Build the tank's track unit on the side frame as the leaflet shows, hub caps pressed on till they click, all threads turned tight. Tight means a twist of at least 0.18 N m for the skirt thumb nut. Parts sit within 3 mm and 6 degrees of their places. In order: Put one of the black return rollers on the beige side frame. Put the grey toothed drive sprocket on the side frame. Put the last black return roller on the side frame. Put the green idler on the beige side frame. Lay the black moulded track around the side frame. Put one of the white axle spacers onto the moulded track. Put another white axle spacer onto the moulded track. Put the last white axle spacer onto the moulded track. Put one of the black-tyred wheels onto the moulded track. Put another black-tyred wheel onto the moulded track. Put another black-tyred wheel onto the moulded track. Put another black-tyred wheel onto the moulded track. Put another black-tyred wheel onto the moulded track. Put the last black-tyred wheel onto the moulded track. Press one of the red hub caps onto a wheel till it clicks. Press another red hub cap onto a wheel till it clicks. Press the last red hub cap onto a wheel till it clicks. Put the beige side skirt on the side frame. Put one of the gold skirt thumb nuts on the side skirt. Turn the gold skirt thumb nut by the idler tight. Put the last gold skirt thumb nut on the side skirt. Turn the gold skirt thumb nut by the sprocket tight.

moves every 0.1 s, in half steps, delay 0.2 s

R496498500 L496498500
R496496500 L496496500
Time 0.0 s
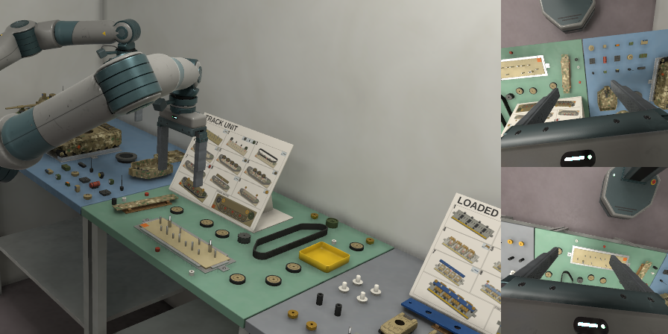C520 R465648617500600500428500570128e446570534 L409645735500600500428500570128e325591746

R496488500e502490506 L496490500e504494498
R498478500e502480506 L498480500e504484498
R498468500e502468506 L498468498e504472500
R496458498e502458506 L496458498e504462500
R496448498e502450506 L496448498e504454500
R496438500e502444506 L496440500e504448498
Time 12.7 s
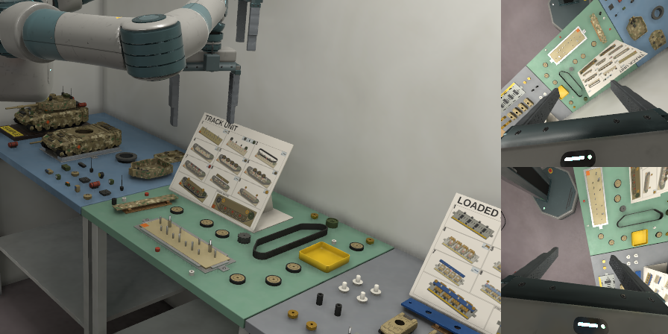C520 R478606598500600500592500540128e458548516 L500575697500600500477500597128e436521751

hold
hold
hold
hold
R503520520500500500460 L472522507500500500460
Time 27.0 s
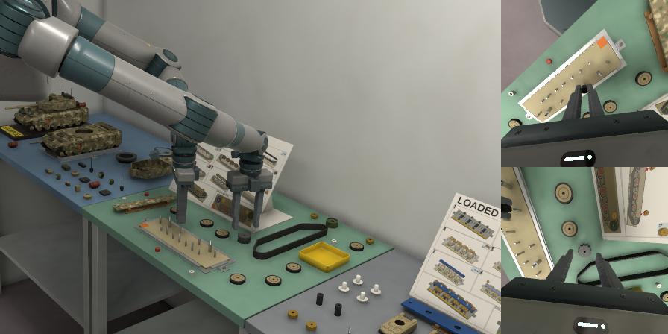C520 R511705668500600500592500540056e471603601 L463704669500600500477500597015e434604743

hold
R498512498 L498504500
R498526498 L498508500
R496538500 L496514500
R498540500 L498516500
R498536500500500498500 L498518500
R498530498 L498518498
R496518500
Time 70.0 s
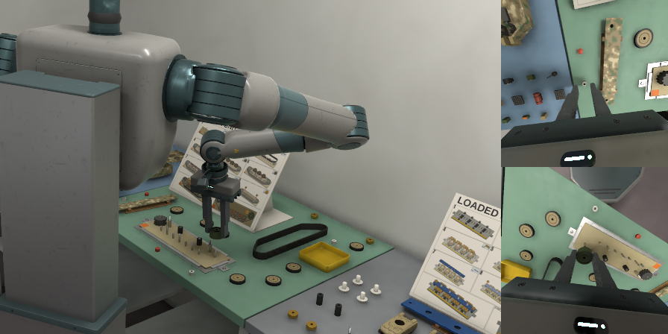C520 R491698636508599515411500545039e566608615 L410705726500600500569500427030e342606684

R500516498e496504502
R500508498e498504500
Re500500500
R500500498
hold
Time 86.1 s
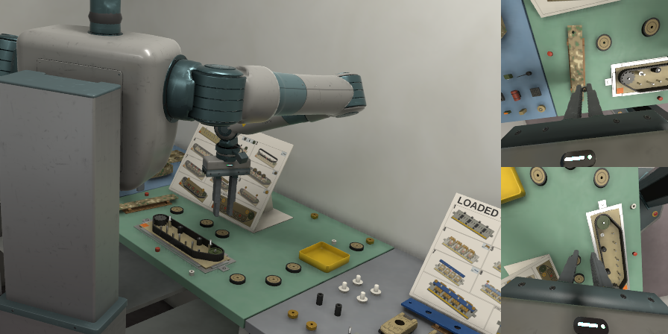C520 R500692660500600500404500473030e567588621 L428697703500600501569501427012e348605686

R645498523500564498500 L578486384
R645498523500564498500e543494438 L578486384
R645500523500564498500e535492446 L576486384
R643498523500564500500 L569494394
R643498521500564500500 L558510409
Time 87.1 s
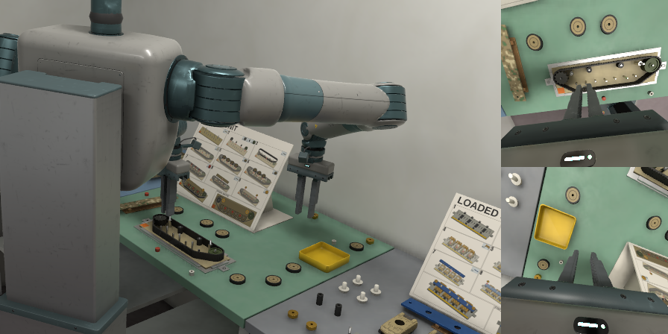C520 R560692671499600499421500562030e583587598 L454700666499600500569500427012e373615686

R601524515500546498500 L498520498e504506498
R569542511500532498500 L498512500
R540554506500518498500 L498506500
R518552501502508498500
R506540500
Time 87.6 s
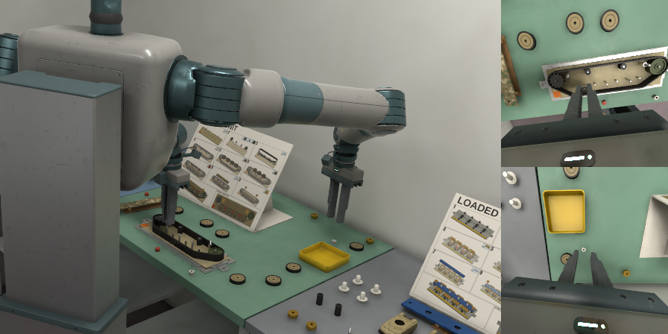C520 R580698675499600499444500583030e582591599 L454705666500600500569500427012e373617685

R500526500
R498516498
hold
R498502498
hold
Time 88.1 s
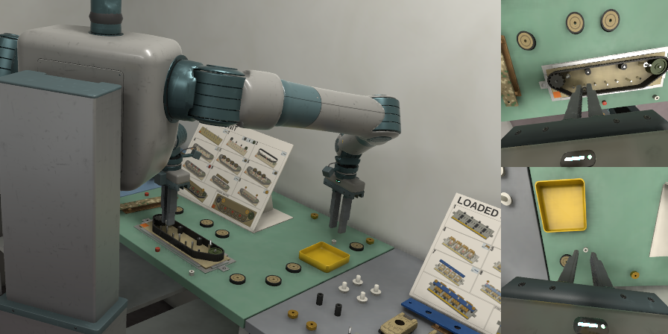C520 R581705675500600500445500583030e581595600 L454705666500600500569500427012e373617685

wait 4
R494496500 L496498498
hold
L494500500
L496500500
hold
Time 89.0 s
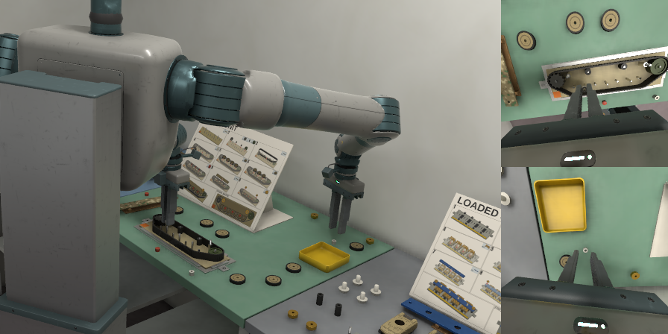C520 R581705675500600500445500583030e581595600 L454705666500600500569500427012e373617685

L498498498
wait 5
R496512500
R494528500 L498500496
R492542500 L498504496
R494546500 L498508496
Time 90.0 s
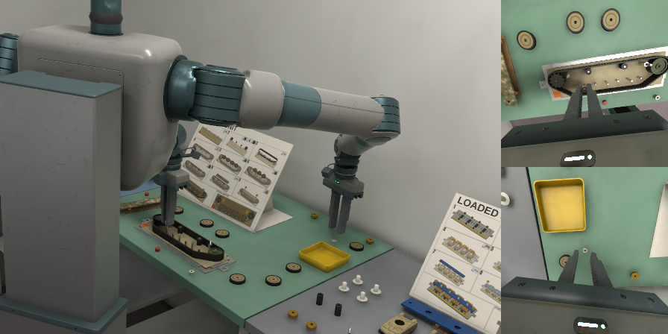C520 R581706675500600500445500583030e580596601 L454705666500600500569500427012e373617685

R496542498 L498512498
R498534498 L496514498
R498520498 L496510498
L498506498
hold
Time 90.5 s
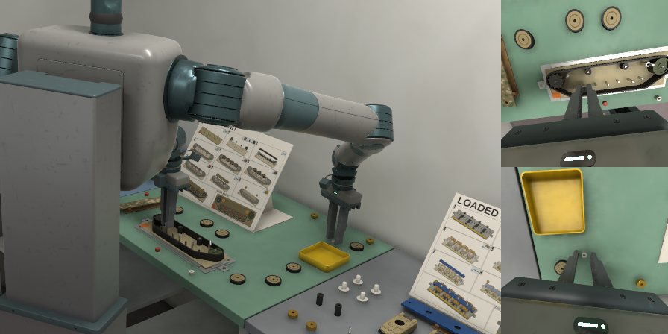C520 R580715675500600500445500583030e577601603 L453707666500600500569500427012e373619684

hold
R498498498
R498498498500500500470
hold
hold
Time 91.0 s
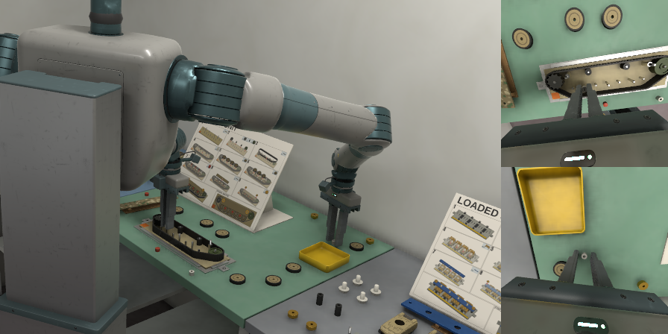C520 R581716675500600500445500583028e577602603 L453708666500600500569500427012e373619684

hold
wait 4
L498508500
R498492498 L498518500
R498468498 L498526498
R498440498 L498526498
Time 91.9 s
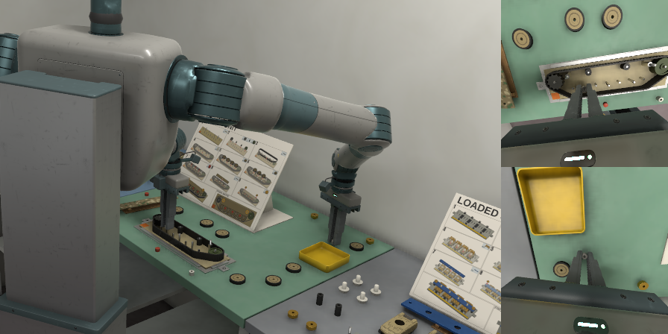C520 R581716675500600500445500583013e577602603 L453709666500600500569500427012e373620684

R496416498 L498520498
R494406498 L498512498500500500510
R484406495e517446485 L498504498500500500508
R469410490e515448487 L498496498
R439428481e513456485 L496470500
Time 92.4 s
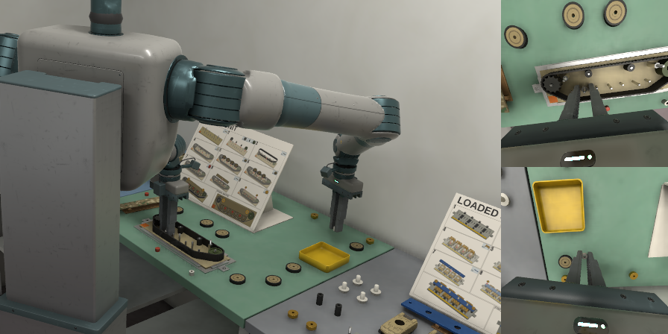C520 R580701675500600501445499583013e582593599 L454713666500600500569500427020e374622683

R409450473e508468494 L496440500500500500520
R382472466 L488418503
R370484462 L476412505
R364494459 L447420515
R362496461 L419434524
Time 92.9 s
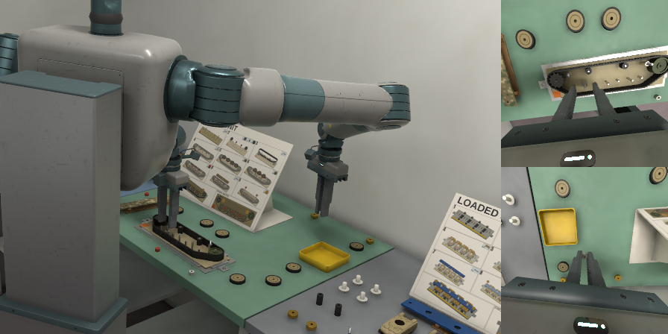C520 R562691670501600501445500583013e584585596 L452702666500600500569500427040e371616685

R362496461 L391448531e392452505
R362496461 L378460536e376452498
R364498459 L372468538e371454488
R364498459 L376472538e375458480
R364498459 L393476531e393466477
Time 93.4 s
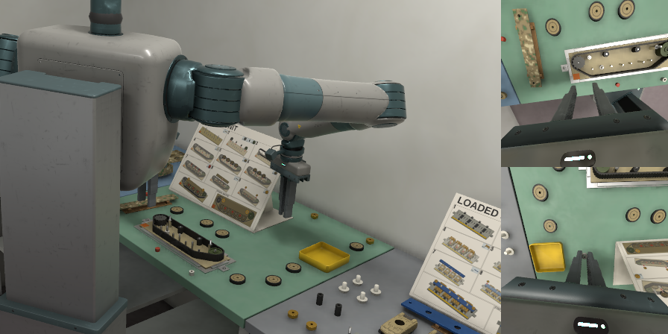C520 R534690662500600500445500583013e581586601 L431691673500600500569500427040e349606686

R364498459 L415480524e419470480
R366498459 L447486515
R366498461
R366498461e440522575
R366500461
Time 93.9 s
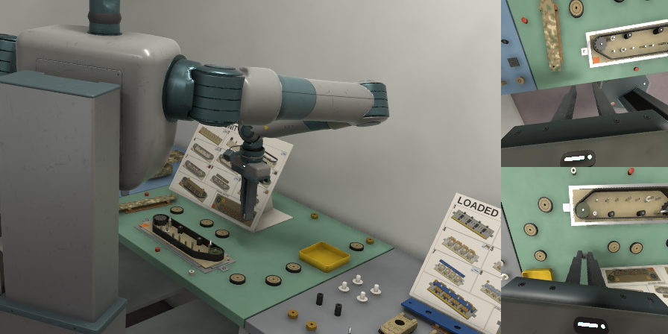C520 R506690653500600500445500583013e573590613 L415687678500600500569500427040e333600682

R370500460
R376506462
R398520467
R425536476
R455550484
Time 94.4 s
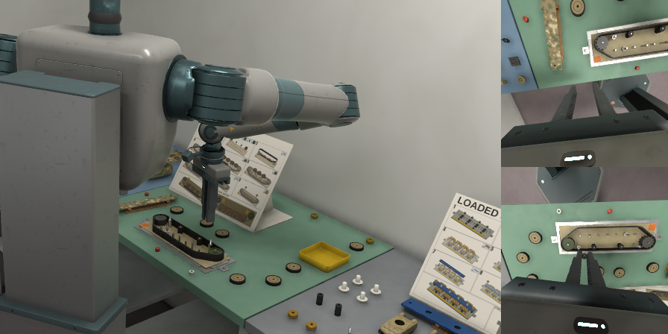C520 R480692646500600500445500583013e558597628 L415687678500600500569500427040e333600682

R476556491
R490550495
R496538496
R500526498
R500516498
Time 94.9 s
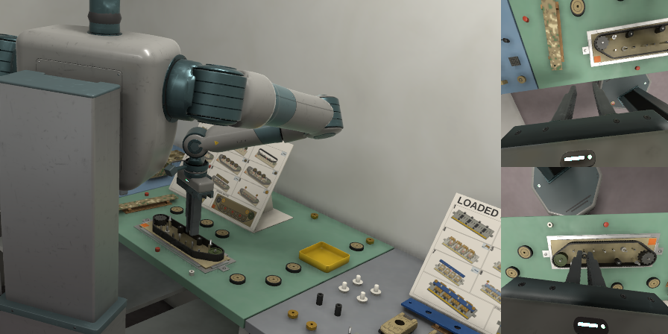C520 R474702644500600500445500583013e552606630 L415687678500600500569500427040e333600682

hold
R502504498
hold
hold
hold
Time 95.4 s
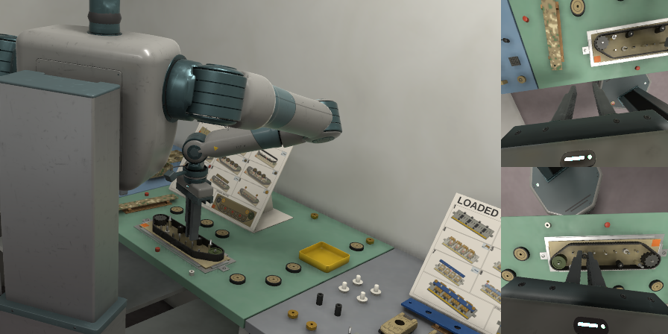C520 R474704644500600500445500583013e552608630 L415687678500600500569500427040e333600682

hold
hold
L502498498
R502500496
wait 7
R502500500
R504502500
R504506500e500496502
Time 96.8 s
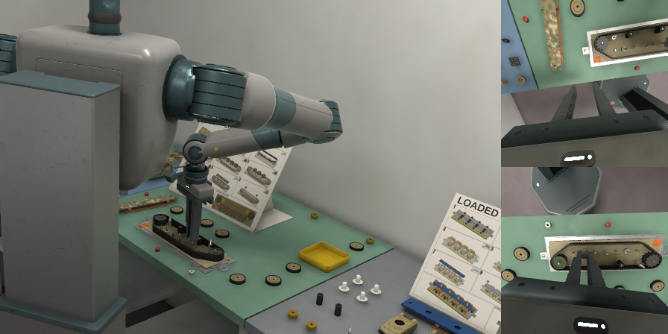C520 R474705644500600500445500583013e552608629 L415687678500600500569500427040e333600682

R504510498
R502512498
R500514498
R500510498
R500506498
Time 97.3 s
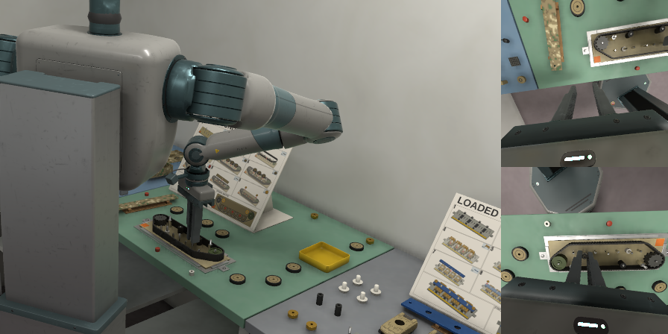C520 R474707644500600500445500583013e552608630 L415687678500600500569500427040e333600682

hold
hold
hold
R500508498
R500518498
R500526498
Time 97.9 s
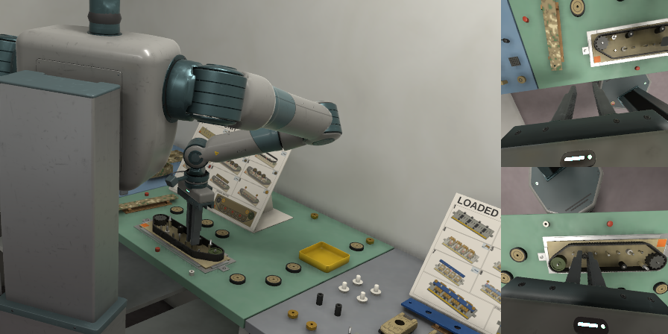C520 R474708644500600500445500583013e552609629 L415687678500600500569500427040e333600682

R500526498
R500520498
R502512498500500500510
R502504498500500500507
R500496498
